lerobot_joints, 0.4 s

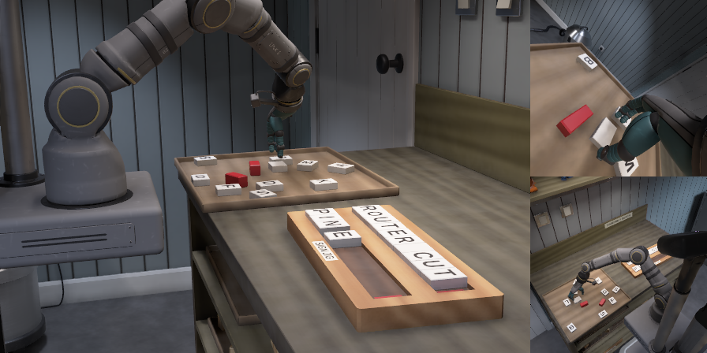R joints 1 48 41 86 7 37 -69, 461 325 54, 0 0 -100, 2 100 0, 54, tips 13 6 105, 18 73 106, 4 72 105. Torso joints 518. Base. Camera 99 -1239 369, 20 95 -23, 98 -21 -3
{"j1.pos": 0.5, "j2.pos": 47.6, "j3.pos": 40.5, "j4.pos": 85.7, "j5.pos": 6.7, "j6.pos": 37.0, "j7.pos": -68.7, "grip.pos": 67, "thumb_x.pos": 12.8, "thumb_y.pos": 6.0, "thumb_z.pos": 104.7, "index_x.pos": 17.9, "index_y.pos": 72.5, "index_z.pos": 105.6, "middle_x.pos": 3.8, "middle_y.pos": 72.4, "middle_z.pos": 105.0, "t1.pos": 517.5, "forward.pos": 0.0, "left.pos": 0.0, "turn_left.pos": 0.0}

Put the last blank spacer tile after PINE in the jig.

{"j1.pos": -1.7, "j2.pos": 48.9, "j3.pos": 39.7, "j4.pos": 83.7, "j5.pos": 6.0, "j6.pos": 36.6, "j7.pos": -67.5, "grip.pos": 67, "thumb_x.pos": 12.8, "thumb_y.pos": 5.8, "thumb_z.pos": 104.7, "index_x.pos": 17.9, "index_y.pos": 72.9, "index_z.pos": 105.7, "middle_x.pos": 3.8, "middle_y.pos": 72.6, "middle_z.pos": 105.0, "t1.pos": 517.5, "forward.pos": 0.0, "left.pos": 0.2, "turn_left.pos": 0.0}
